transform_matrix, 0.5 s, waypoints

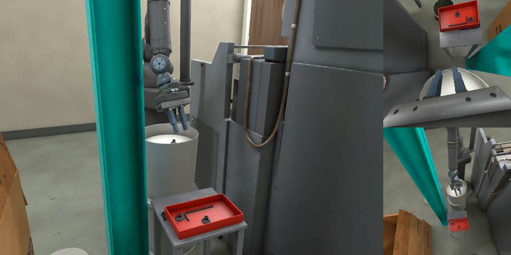R 196 427 178, 0 49 -87, 99 -10 -5, 26. Camera 752 1144 481, -61 -73 -32, -77 64 2
matrix: 0.109 0.994 0.002 0.196 0.867 -0.096 0.488 0.427 0.485 -0.052 -0.873 0.178; gripper: 0.026

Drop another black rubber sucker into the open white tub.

matrix: 0.480 0.785 0.391 0.266 0.643 -0.618 0.453 0.609 0.597 0.034 -0.801 0.128
